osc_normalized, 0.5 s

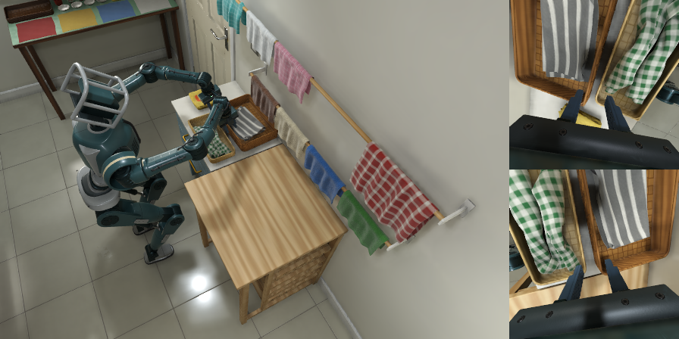R 613 -75 149, 24 1 -97, 97 8 24, 40. L 606 108 152, 22 2 -98, -97 -7 -22, 41. Base. Camera 70 -1206 1510, 31 50 -81, 87 -49 3

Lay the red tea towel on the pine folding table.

[0.000, 0.000, 0.000, 0.000, 0.000, 0.000, 0.28, 0.000, 0.000, 0.000, 0.000, 0.000, 0.000, 0.26, 0.019, -0.058, 0.000]
